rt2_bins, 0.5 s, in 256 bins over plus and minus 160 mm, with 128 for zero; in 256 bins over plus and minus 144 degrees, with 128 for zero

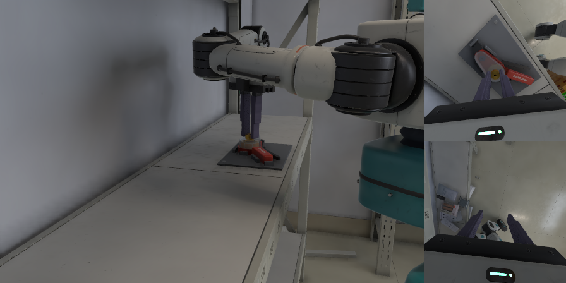R 344 -409 97, 0 0 -100, -75 -66 0, 71. L 532 51 61, 1 0 -100, -99 -12 -1, 24. Base. Camera -338 763 303, 81 -54 -23, -56 -83 0

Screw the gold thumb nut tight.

0 128 128 128 128 128 128 113 128 128 128 128 128 94 255 128 128 128
